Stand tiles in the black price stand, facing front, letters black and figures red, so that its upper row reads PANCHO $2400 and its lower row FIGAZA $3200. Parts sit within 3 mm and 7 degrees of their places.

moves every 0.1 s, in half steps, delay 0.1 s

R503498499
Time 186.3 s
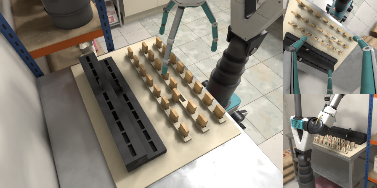C555 R525593353500600500548500412175t500404700i583548700m417548700e520501441

R503500499
Re496496499
Re497490497
Re497480495
R504500499e496474492
Re495470490
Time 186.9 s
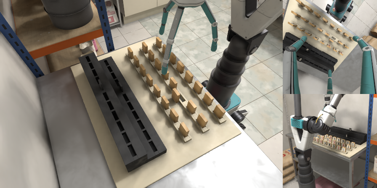C555 R525593353500600500548500412175t500404700i583548700m417548700e520499440

Re495468490
Re495468490
Re495470490
R503498499e494476492
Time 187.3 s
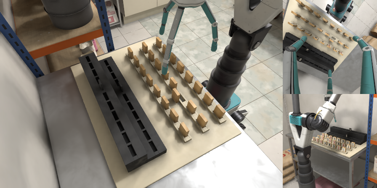C555 R525593354500600500548500412175t500404700i583548700m417548700e520494439

Re495482494
hold
hold
hold
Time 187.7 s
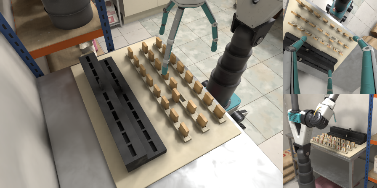C555 R525593353500600500548500412175t500404700i583548700m417548700e519490438

hold
B500501500
B499507499
B498520498
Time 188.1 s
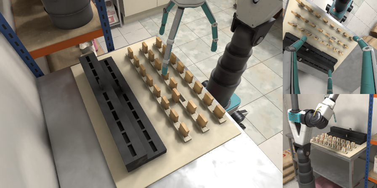C555 R525593353500600500548500412175t500404700i583548700m417548700e519490438

B496535497
B494548496
B493558495
B492563495
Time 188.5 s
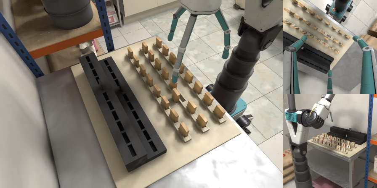C555 R532593343501600500547500412175t500404700i583548700m417548700e527490427

B492563495
B492560495
B494553495
B495544496
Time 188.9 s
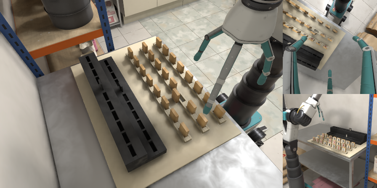C555 R548593320500600501546501411175t500404700i583548700m417548700e542490407

B496531497
B497518499
hold
hold
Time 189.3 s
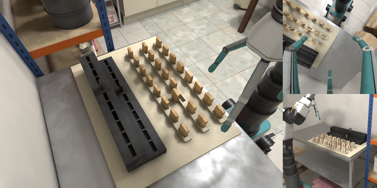C555 R554593311500600501545501411175t500404700i583548700m417548700e550490398

hold
hold
hold
hold
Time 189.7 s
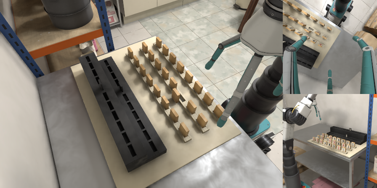C555 R552593314500600500545500411175t500404700i583548700m417548700e550490398

hold
hold
hold
hold
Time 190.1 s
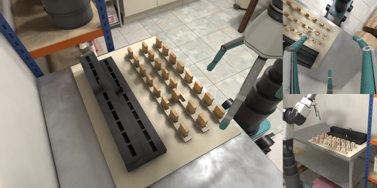C555 R553593312500600500545500411175t500404700i583548700m417548700e550490397

R500512521500498500500
R498526546500494500500
R494544578500490500500
R491554602500488500500
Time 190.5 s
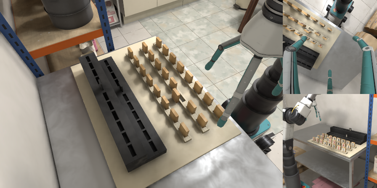C555 R553595316500600500546500411175t500404700i583548700m417548700e549490399

R487562620500488500500
R487566628500486500500
R487568632500486500500e454540611
R489568633500484500500e443562620
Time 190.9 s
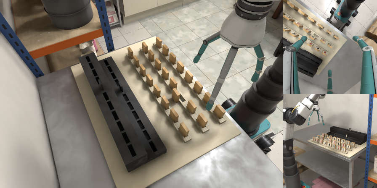C555 R550605334500600500552500415175t500404700i583548700m417548700e545492412

R489566633502484501500e432590634
R487564634502484501500e433612645
R487560634502486501500e442630656
R484558636502486501500e462632660
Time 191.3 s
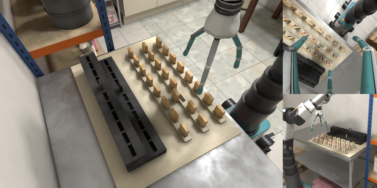C555 R548615355500600500560499420175t500404700i583548700m417548700e536503432

R485554634502486501500e482632662
R487548626502488501500e502622658
R491540606e513608630
R494528580e519580605
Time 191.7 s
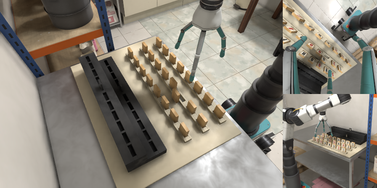C555 R546624375501600499565499424175t500404700i583548700m417548700e532523456

R496518551
R499508529
R502504513
R503500505
